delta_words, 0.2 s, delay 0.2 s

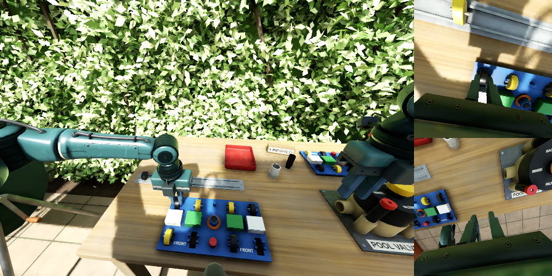R 326 265 197, 0 100 0, 100 0 -9, 26. L -100 419 281, 2 100 -1, 100 -2 -9, 15. Base. Camera 461, 0 53 85, 100 0 0

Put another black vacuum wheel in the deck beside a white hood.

R right 0 L down 16 close 15 B500500500
